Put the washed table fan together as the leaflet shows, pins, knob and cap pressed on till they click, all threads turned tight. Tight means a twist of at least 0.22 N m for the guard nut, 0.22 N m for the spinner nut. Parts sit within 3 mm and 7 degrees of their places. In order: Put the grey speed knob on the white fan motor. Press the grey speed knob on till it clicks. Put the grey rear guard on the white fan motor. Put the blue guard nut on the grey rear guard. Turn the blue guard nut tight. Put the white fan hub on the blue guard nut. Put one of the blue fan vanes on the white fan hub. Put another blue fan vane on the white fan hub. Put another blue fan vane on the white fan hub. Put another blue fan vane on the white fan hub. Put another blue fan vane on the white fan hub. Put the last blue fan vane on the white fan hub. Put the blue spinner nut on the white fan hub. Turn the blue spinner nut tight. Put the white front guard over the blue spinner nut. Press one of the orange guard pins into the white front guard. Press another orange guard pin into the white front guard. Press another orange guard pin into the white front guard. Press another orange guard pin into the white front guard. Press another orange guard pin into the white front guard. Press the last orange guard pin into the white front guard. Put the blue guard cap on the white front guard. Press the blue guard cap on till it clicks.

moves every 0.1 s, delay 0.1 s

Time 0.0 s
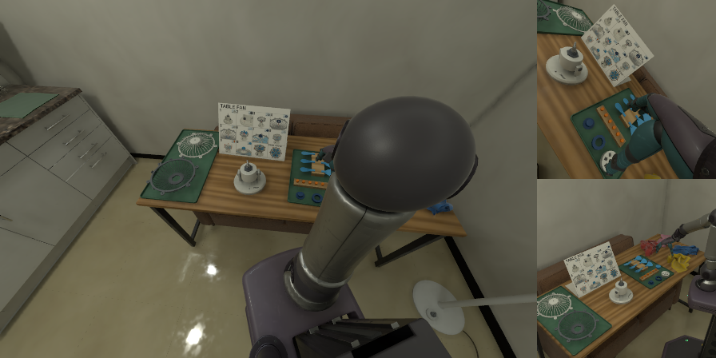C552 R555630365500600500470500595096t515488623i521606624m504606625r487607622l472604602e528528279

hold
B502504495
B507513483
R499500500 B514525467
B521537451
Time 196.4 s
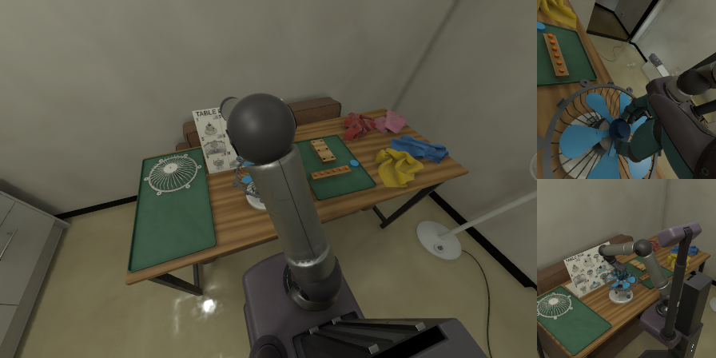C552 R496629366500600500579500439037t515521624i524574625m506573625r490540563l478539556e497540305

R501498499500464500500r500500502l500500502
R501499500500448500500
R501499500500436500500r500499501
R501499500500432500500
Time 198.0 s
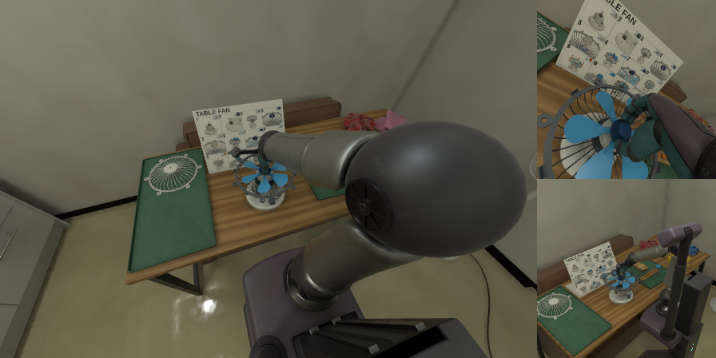C552 R495629366500600500484500599036t515521624i524572625m506573625r490540566l478539559e528528270

R501499500500476500500
R500500500500476500500
R500500499500474500500
R500500500500471501500
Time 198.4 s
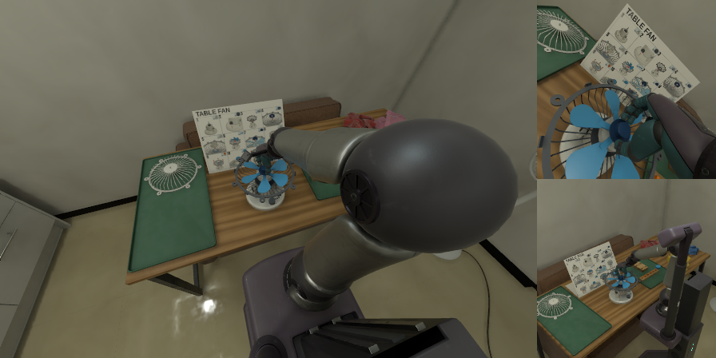C552 R496629366501600499457501590036t515521624i524572625m506573625r490540566l478539559e528528271

R500499500501470501500
R500498500501469501500
R500499500500460501500
R501499500500447500500
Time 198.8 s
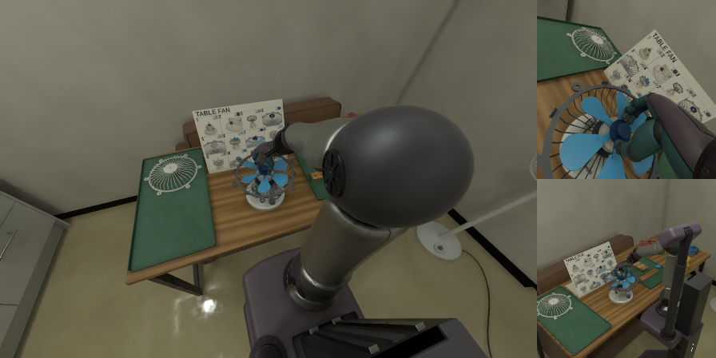C552 R496628366500600500427500569036t515521624i524572625m506573625r490540566l478539559e525528276

R501500500500437500500
R501499500500432501500
R501500499500430501500
R501500499499430501500
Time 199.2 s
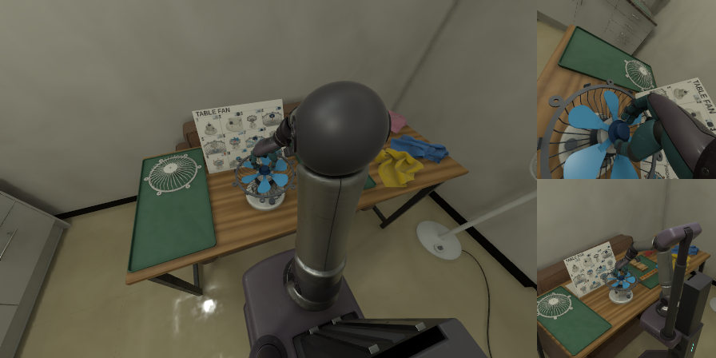C552 R495628366501600501400501501036t515521624i524572625m506573625r490540566l478539559e519530291

R502500498499430500500e484521548
R502500499499431500500
R502500499499438500500
R501500499500449499500
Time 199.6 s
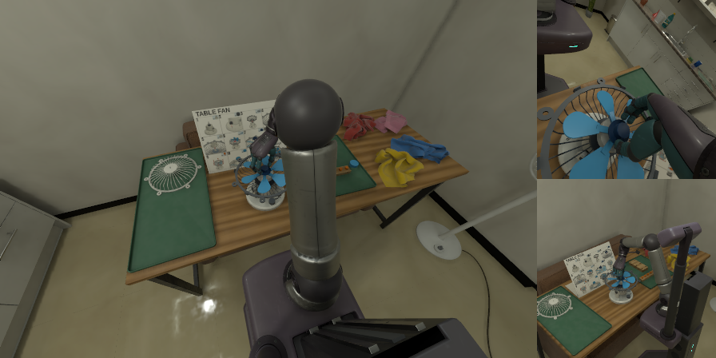C552 R496628366499600500433500426036t515521624i524572625m506573625r490540566l478539559e514537308

R501500499500466499500
R501499499500482499500
hold
hold
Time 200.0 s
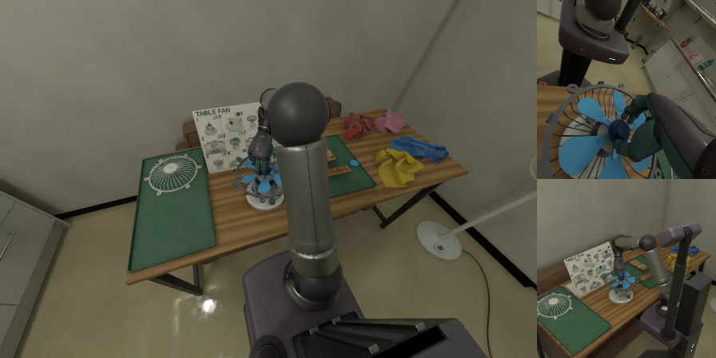C552 R496628366500600500466500406036t515521624i524572625m506573625r490540566l478539559e511540314

hold
R500502499t500505500i500496500m500495500
R500503499
R500503499i500496500m500495500
R501501500500502500500t500501500i500496500m500495500
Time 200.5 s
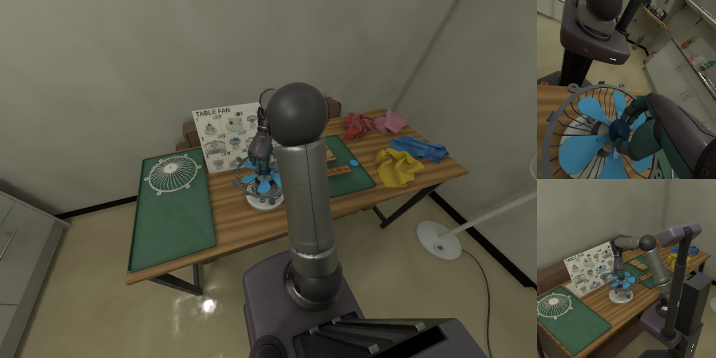C552 R496629366500600500466500406030t515524624i524569625m506569625r490540566l478539559e511541314

R501501500500512500500t500499500i500496500m500495500
R501501500500525500500i500496500m500495500
R501501499500543500500i500498500m500495500e507491485
R501501499501557500500t501508499m500498499
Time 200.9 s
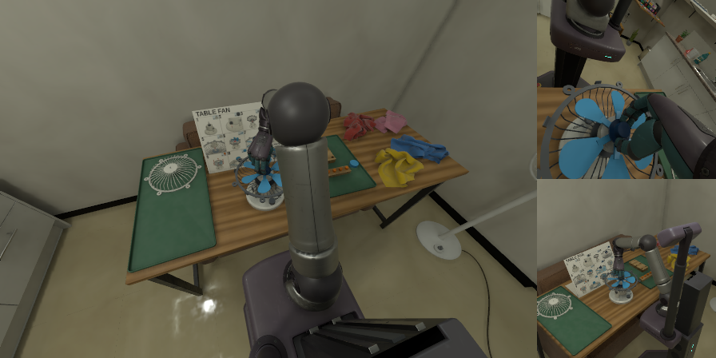C552 R496629366500600500455500411026t515524624i524566625m506564625r490540566l478539559e512540314

R501501500501566500500t501516497i499496499m500496498r500500497l501500498
R502501500500569500500t502522494i499493498m499493497
R501501500500569500500i499492498r500500497l501500497
R501501499500569500500t503522494i499491498m500491497r500500497
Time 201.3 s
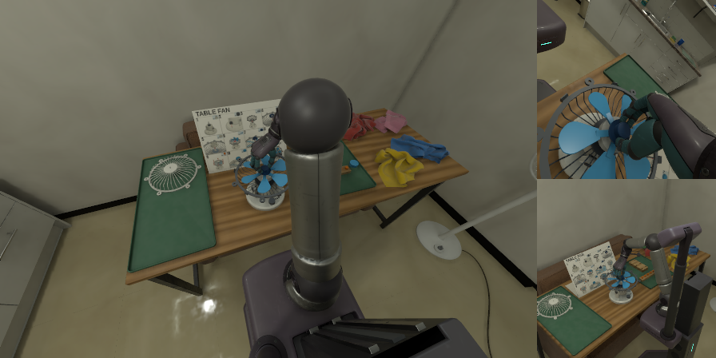C552 R495629366500600500407500463023t514526624i524564625m506563625r490540564l479539558e515535303

R500501499501569500500t503521494r500500497l500500498
R500501498501568500500r500500497l500500498
R501501498501558500500
R501501498500546500500r500501497l500501498
